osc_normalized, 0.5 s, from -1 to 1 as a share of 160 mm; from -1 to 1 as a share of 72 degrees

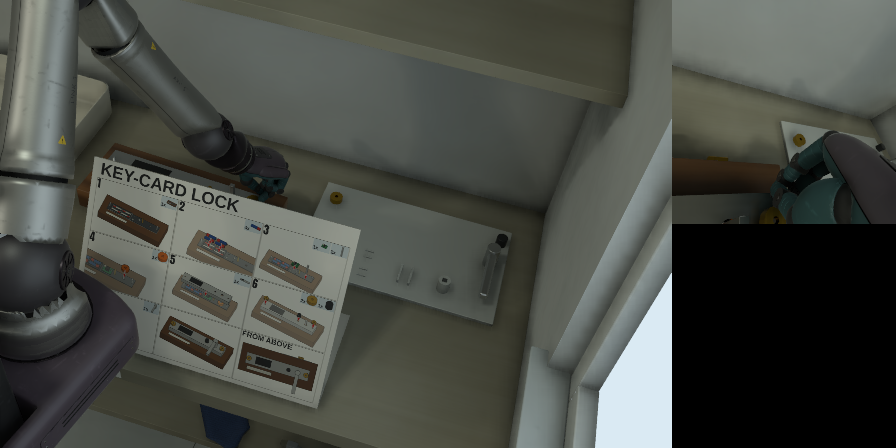R 544 -45 889, 1 0 -100, 92 -39 0, 0, tips 22 54 118, 20 59 126, 5 46 121, -10 43 56, -22 41 51. Base. Camera -358 -563 1938, 63 26 -73, 46 -88 9

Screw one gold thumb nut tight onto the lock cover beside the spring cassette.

[0.006, -0.011, 0.005, -0.001, -0.002, -0.002, 1.00, -0.002, -0.005, -0.011, -0.002, 0.016, 0.009, -0.001, -0.007, 0.000, 0.000, 0.000, 0.000, 0.000, 0.000, 0.000, 0.000, 0.000, 0.000]
